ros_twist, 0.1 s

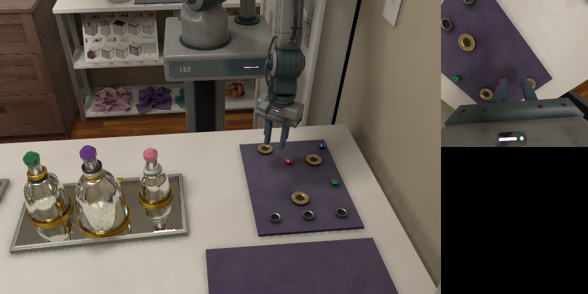R 458 162 81, 7 -5 -100, -55 -84 0, 31. Base. Camera 1304 -46 769, -77 6 -63, 7 100 0

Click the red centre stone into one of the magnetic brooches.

twist: {linear: {x: 0.016, y: 0.104, z: -0.054}, angular: {x: 0.01, y: -0.01, z: -0.30}}
gripper: {position: 0.031}
cmd_vel: {linear: {x: 0.000, y: 0.000}, angular: {z: 0.00}}
